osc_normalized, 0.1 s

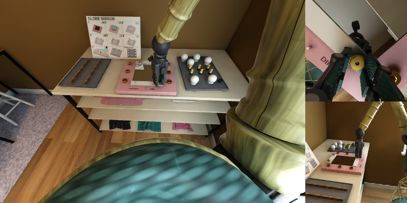R 599 -230 57, 1 0 -100, 13 -99 0, 28. Base. Head -19 52. Camera 120 -25 521, 58 -20 -79, -33 -94 0

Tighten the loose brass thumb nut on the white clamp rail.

[0.000, 0.000, 0.000, 0.000, 0.000, 0.000, 0.51, 0.000, 0.000, 0.000, 0.000, 0.000]
